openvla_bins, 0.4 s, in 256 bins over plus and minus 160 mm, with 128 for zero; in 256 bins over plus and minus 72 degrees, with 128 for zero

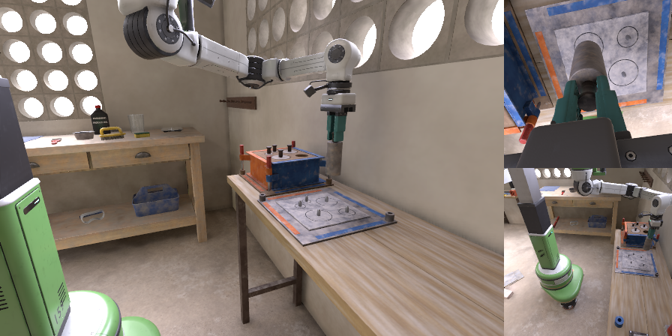R 248 -94 753, 2 96 27, 35 25 -90, 20. Base. Camera 335, -3 -96 -27

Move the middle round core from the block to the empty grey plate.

142 171 82 128 128 128 0 128 128 128
